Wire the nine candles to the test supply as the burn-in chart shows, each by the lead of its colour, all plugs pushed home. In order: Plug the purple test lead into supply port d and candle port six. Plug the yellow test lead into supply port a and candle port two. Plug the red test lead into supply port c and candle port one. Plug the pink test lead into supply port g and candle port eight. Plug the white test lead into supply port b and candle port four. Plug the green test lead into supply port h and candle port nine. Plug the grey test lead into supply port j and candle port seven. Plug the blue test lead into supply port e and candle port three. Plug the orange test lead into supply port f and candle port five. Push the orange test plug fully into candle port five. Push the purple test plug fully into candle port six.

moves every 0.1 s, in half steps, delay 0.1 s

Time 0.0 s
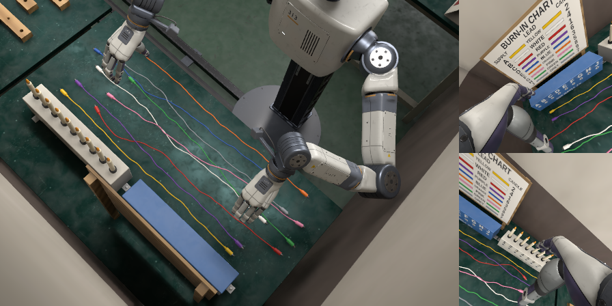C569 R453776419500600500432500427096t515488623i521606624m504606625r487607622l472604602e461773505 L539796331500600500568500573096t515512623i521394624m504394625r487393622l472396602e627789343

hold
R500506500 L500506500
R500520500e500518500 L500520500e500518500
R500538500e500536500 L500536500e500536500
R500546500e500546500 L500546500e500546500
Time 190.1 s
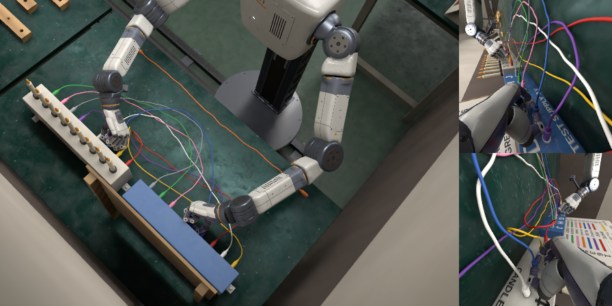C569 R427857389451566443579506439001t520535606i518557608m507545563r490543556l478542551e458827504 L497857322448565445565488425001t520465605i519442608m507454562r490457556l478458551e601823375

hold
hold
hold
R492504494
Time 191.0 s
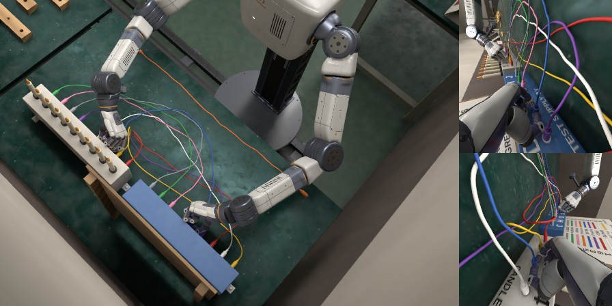C569 R426857387451566443579506439001t520535606i518557608m507545563r490543556l478542551e458826502 L497857322448565445565488425001t520465605i519442608m507454562r490457556l478458551e601823375

Rt500518490
hold
hold
L496500496t499491496i502509496
L501502501t499500500i500501500
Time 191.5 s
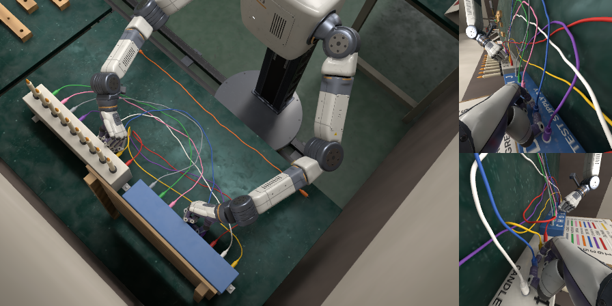C569 R426857387451566443579506439001t520535605i518558608m507545563r490543556l478542551e458826502 L497857322448565445565488425001t521465605i519442608m507454562r490457556l478458551e600823375

L507502507501494499500t500502500i499498500
L512504513504488496500i499498500
L510506510504488496500
L503506503
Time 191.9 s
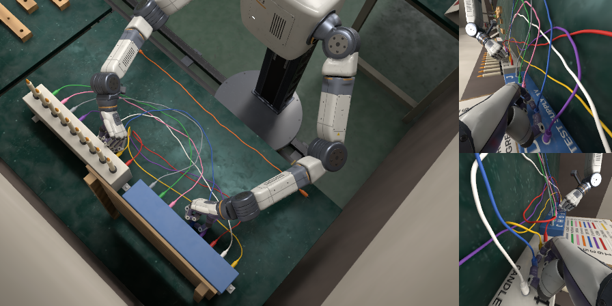C569 R426857387451566443579506439001t520535605i518558608m507545563r490543556l478542551e458826502 L499857324452567443569488428004t520466606i518440608m507454562r490457556l478458551e604824375

Lt500499500
hold
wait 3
L495508494
L493510493
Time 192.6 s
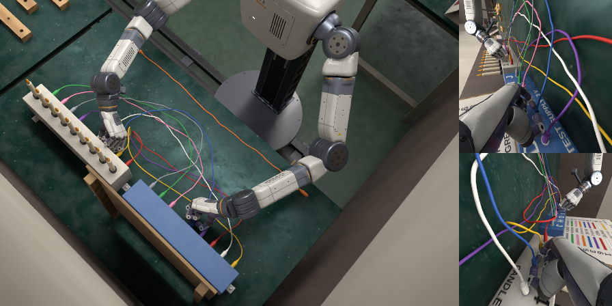C569 R426857387451566443579506439001t520535605i518558608m507545563r490543556l478542551e458826502 L499857324453567443570488429003t521466606i519440608m507454562r490457556l478458551e605824375

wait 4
Lt500500499
hold
Lt497501501i500505500m500502512r500503510l501502509
hold
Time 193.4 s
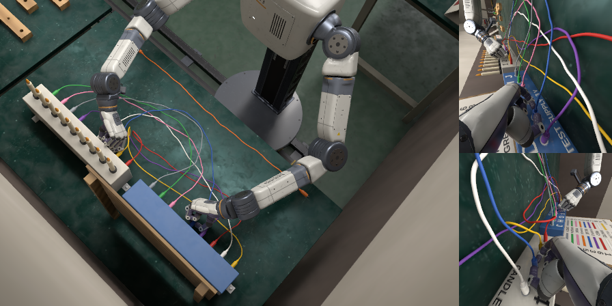C569 R426857387451566443579506439001t520535605i518558608m507545563r490543556l478542551e458826502 L499858324453567443570488429003t520466605i519440608m507455563r490457556l478459551e604824375

Lt498498500i500503498l500502506
Lt500490495i501507494m499500500r500500501l500500499
Lt502484491i503513491m500500497r500500497
Lt502483490i503515490l501499497
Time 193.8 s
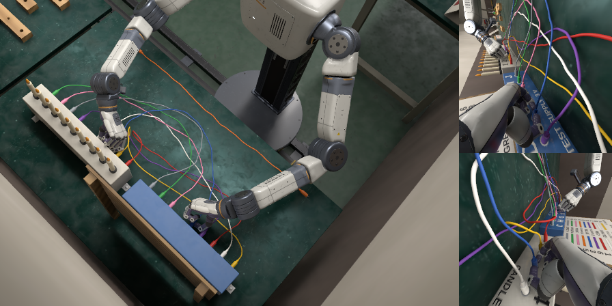C569 R426857387451566443579506439001t520535605i518558608m507545563r490543556l478542551e458826502 L499858324453567443570488429001t518465606i518442608m506457574r490460565l479461559e604824375

Lt502483490i503516490m500500497r500500497l501499497
Lm500500497r500500497
Lm500500497l500500498
L496504496i502516490m500500497r500500497l500500498
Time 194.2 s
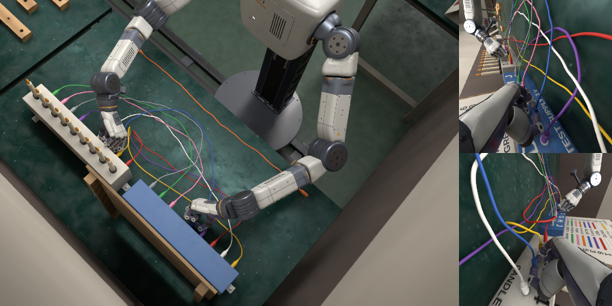C569 R426857387451566443579506439001t520535605i518558608m507545563r490543556l478542551e458826502 L499858324453567443570488429000t519465606i520442608m506457569r490460561l479460555e604824375

hold
L494504497t502483490m500500497r500499497l500499498
hold
hold
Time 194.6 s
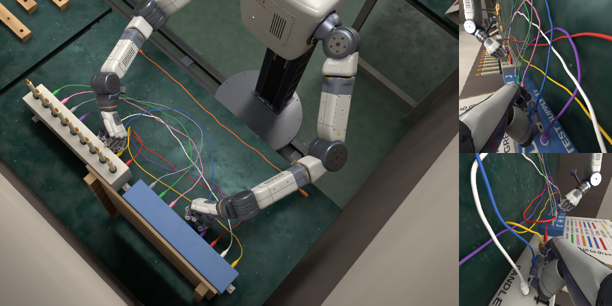C569 R426857387451566443579506439001t520535605i518558608m507545563r490543556l478542551e458826502 L499858324453567443569488429000t518464606i519442608m506457566r490460558l479460553e604824375

L493502493499506501500m500499498r500499499l500499499
L492500491499510501500
L489500488499508501500
L488500487500504500500m500499499r499499499
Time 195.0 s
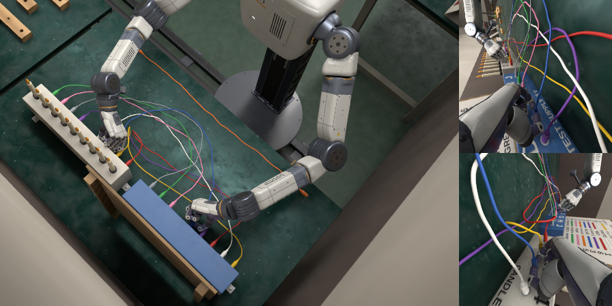C569 R426857387451566443579506439001t520535605i518558608m507545563r490543556l478542551e458826502 L499858324451566444567488427001t519464606i519442608m506456563r490458557l478458551e604824375

L485502484500502500500
L482502481
L482502481
hold
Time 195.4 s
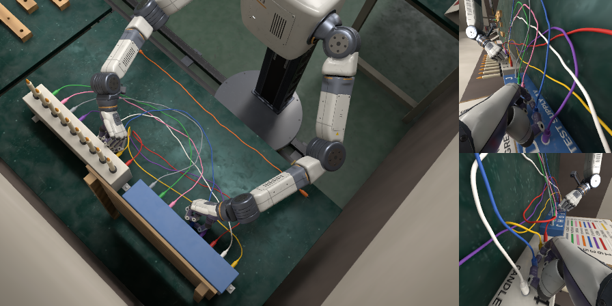C569 R426857387451566443579506439001t520535605i518558608m507545563r490543556l478542551e458826501 L498858323449566445565488425001t521464605i519442608m506455562r490458556l478458551e602824375

hold
hold
R490504493t500509496i502491496 L493504493t499491496i501509495
R497502497t500500499i500499500 L497504497t499500500i500501500
R499498499t500498500i500502500 L499500499t500502500i500498500
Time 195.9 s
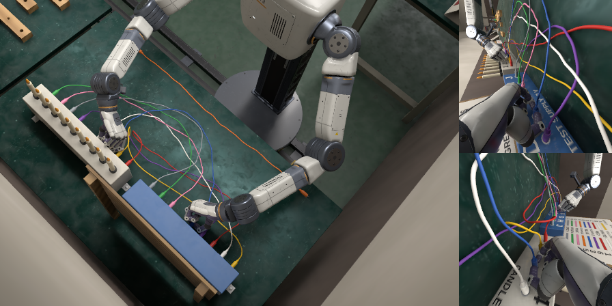C569 R426857387451566443579506439001t521535606i519558608m507545563r490543556l478542551e458827502 L498858323449566445565488425001t521465605i518442608m506455562r490458556l478458551e603824375

R500492500 L500492500
R505480506 L505478506
R514468517t500499500 L515466516
R530468535500508500500t499497500i499505500m500499502r500499501l500499501 L533468529500492500500t499503500i499496500m500501503r500501502l500501501
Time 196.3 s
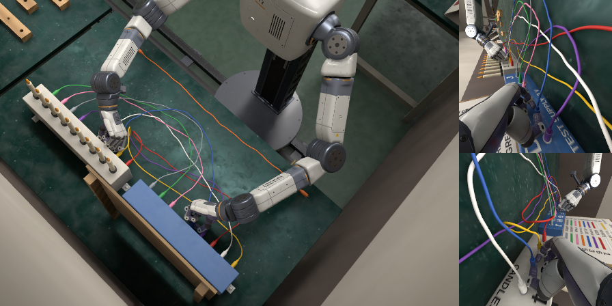C569 R426855388451566443579506439004t521533605i518559608m507545563r490543556l478542551e457826505 L498855324449566445566488426004t521466605i519440608m506455562r490458556l478458551e605823374

R541476552500518500500t498497501m500499506r500499502 L550476541501482501500t498503501m500501506r501503503l501502505
R542488571500528500500t498498501m500498507r500498506l501498505 L565486546500472503500t497503501r500501506l500501503
R532494583499536499500t498499501i500501500m500499507r500499504l501499504 L577494540501466504500m500500506r500501504l501502504
R520500588497540500500m500500505l501498504 L583500532501464504500t498501501m500500506r500500503l501502503
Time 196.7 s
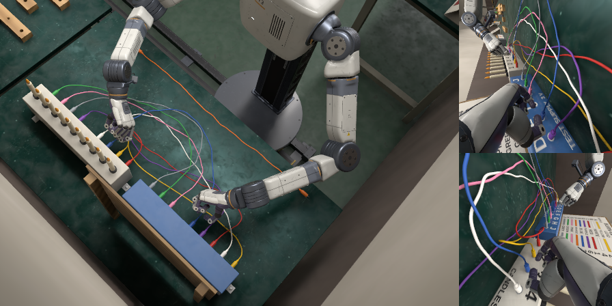C569 R432850397445566449572506431009t519530606i518564608m507543568r490541558l478540553e457828515 L507851330455566439574489433008t520469606i518436608m506456568r490460560l478460555e617824376

R514504588497540500500m500501504r500500502l500500504 L583504526501464504500r500500502
R512506591499538499500 L584504522500464503500r500500502l500500502
R510504589499538499500r500500502e543532566 L583504521500464503500m500500501r500500502
R509504591499540499500r500500502l501500501 L586504521500462503500r500500502l500500501
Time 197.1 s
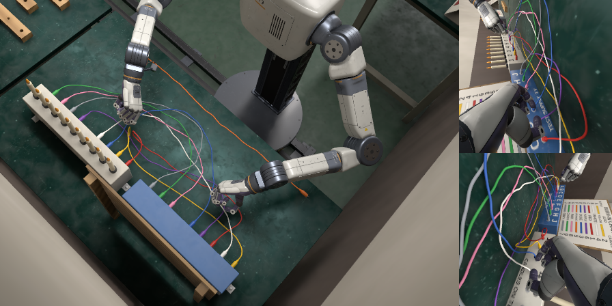C569 R435851418432565466548504412009t518530607i518564608m507544574r490541563l478539558e464835535 L527851336472565429589491456009t518470606i518436608m506456573r490460564l479461558e640824384

R512506591497540500500 L584504522501462504500r500500502l500500501
R512506591499540501500r500500502 L586502521501462504500m500500501
R510506592500540500500 L586504521500462503500
R509506591500540500500 L586504521500462503500
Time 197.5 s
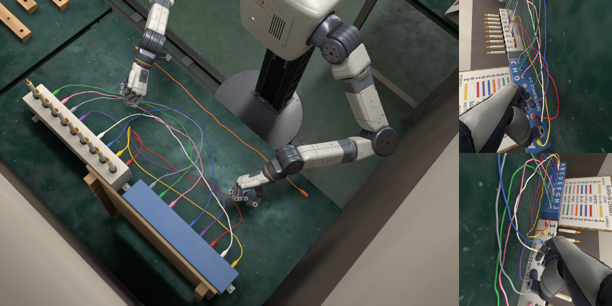C569 R437851437426565484523502403009t518530607i518564608m507544574r490541565l479539559e475840548 L544851341489565425598494481009t518470607i518436608m506456574r490460566l478461559e653825394

R509506591500540500500r500499501 L584504519500462503500
R510508589500540500500 L584506519501462501500
R510506592499542499500 L586506521501462501500
R512506591499540499500 L586506521501462501500e529526583
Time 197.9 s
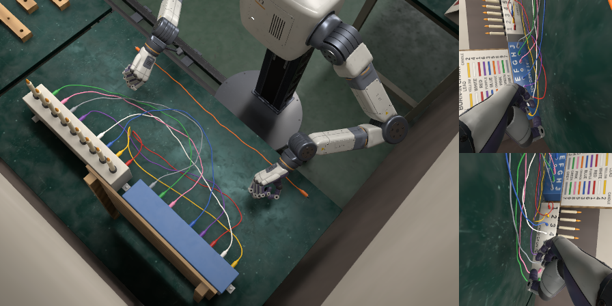C569 R439852454424565501499501400009t518530607i518564608m507544574r491540566l479539559e483842555 L560852344504565424600497503009t518470607i518436608m507456574r490460566l478461559e660827404

R510508592500540500500 L586506521500460503500e524528587
R509510591500540500500 L586508521500460503500e519526587
R510514589500540500500 L586510521501460501500e516522587
R509522582500540500500 L580522518501462501500e506526588
